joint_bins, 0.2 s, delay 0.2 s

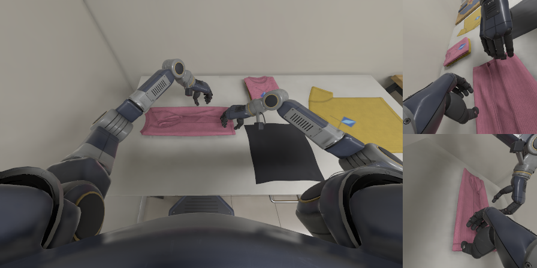R joints 59 64 -92 96 86 -60 -38, 458 -143 860, 0 0 -100, 34 94 0, 35, tips 15 21 124, 21 72 125, 4 72 125, -12 73 122, -28 74 109. L joints 13 64 -61 57 75 -67 -40, 595 -7 880, 0 1 -100, -32 95 1, 35, tips 15 -22 124, 21 -72 125, 4 -72 125, -13 -72 122, -28 -74 109. Torso joints 564. Base. Head 0 60. Camera 101 -1 1408, 50 0 -87, 0 -100 0

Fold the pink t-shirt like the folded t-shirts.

128 127 128 128 128 128 127 96 128 128 128 128 128 128 128 128 128 128 128 128 128 128 128 108 133 130 109 132 132 118 95 128 128 128 128 128 128 128 128 128 128 128 128 128 128 128 128 128 128 128 128 128
